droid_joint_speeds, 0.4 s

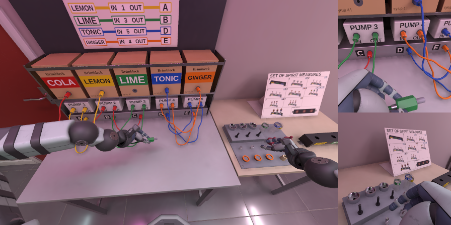R joints 142 113 63 139 77 30 -1, 406 -407 190, 53 37 -76, 57 -82 0, 17, tips 13 18 104, 13 60 106, 5 36 62, -8 34 55. L joints 114 55 66 134 45 21 21, 446 95 163, 1 -71 -71, -91 -30 29, 5, tips 9 -27 104, 13 -52 105, 6 -38 52, -9 -37 47. Torso joints 813. Base. Head 0 45. Camera 135 -1 648, 71 0 -71, 0 -100 0

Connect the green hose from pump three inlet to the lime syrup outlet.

[0.00, 0.00, -0.01, 0.00, -0.01, 0.01, -0.01, 0.79, 0.000, 0.000, 0.000, 0.000, 0.000, 0.000, 0.000, 0.000, 0.000, 0.000, 0.000, 0.000, 0.37, -0.12, 0.08, 0.09, 0.56, -0.12, 1.21, 1.00, -0.001, 0.035, 0.019, -0.008, -0.034, 0.021, 0.000, 0.000, 0.000, 0.000, 0.000, -0.003, 0.002, 0.000, 0.000, 0.000, 0.00, 0.00]
